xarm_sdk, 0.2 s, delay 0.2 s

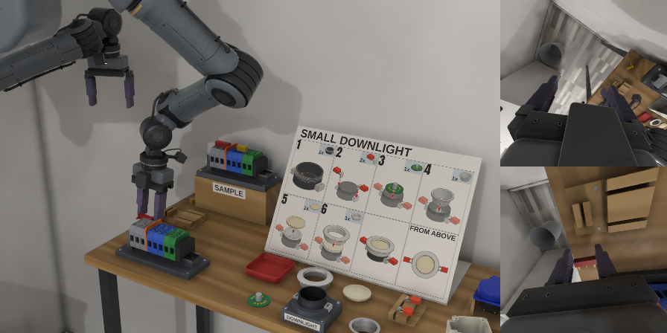R 299 -208 33, -7 10 -99, -35 -94 -7, 42. L 461 -54 268, 0 0 -100, 0 -100 0, 94. Base. Camera -1054 -744 707, 91 19 -36, 20 -98 0
right.set_servo_cartesian([298.6, -208.0, 33.0, -176.0, 5.5, -20.0])
right.set_gripper_position(379)
left.set_servo_cartesian([460.6, -53.6, 268.1, -180.0, 0.0, 0.0])
left.set_gripper_position(850)
base.move(0.0, 0.0, 0.0)

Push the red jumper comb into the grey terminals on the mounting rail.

right.set_servo_cartesian([263.8, -208.1, 90.6, -146.9, 5.1, -21.1])
right.set_gripper_position(290)
left.set_servo_cartesian([460.1, -54.3, 268.0, -180.0, 0.0, 0.0])
base.move(-0.1, 0.2, 0.0)
